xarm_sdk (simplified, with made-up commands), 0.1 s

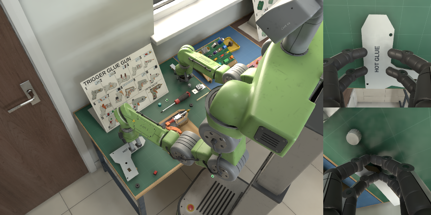R 550 -314 764, 16 -18 -97, 68 73 -2, 0, tips 19 -17 144, 18 -4 143, -18 8 146, -18 -4 144. L 491 204 790, 0 0 -100, -97 26 0, 32, tips 18 24 139, 18 -24 139, -18 -24 139, -18 24 139. Base. Camera -36 635 2009, 36 -46 -81, -79 -61 0
right.set_servo_cartesian([550.1, -313.7, 763.6, -178.9, 13.8, 137.2])
right.set_gripper_position(0)
right.move_thumb(18.8, -16.8, 144.4)
right.move_index(18.4, -3.8, 143.1)
right.move_middle(-18.4, 8.4, 145.8)
right.move_ring(-18.4, -3.7, 144.1)
left.set_servo_cartesian([490.9, 204.3, 790.4, -179.8, -0.2, -105.0])
left.set_gripper_position(215)
left.move_thumb(18.4, 24.0, 138.7)
left.move_index(18.4, -23.9, 139.2)
left.move_middle(-18.4, -24.3, 139.0)
left.move_ring(-18.4, 24.0, 139.2)
base.move(0.0, 0.0, 0.0)

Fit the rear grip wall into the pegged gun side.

right.set_servo_cartesian([549.9, -313.7, 762.6, -178.9, 13.8, 137.2])
right.move_thumb(18.8, -14.7, 143.6)
right.move_index(18.4, -7.0, 141.5)
right.move_middle(-18.4, -2.5, 140.8)
right.move_ring(-18.4, 3.6, 141.0)
left.set_servo_cartesian([491.1, 204.2, 790.0, -179.8, -0.2, -105.0])
left.set_gripper_position(783)
left.move_thumb(18.4, 71.1, 147.7)
left.move_index(18.4, -68.9, 148.2)
left.move_middle(-18.4, -69.3, 148.0)
left.move_ring(-18.4, 69.0, 148.2)
base.move(0.0, 0.1, 0.0)
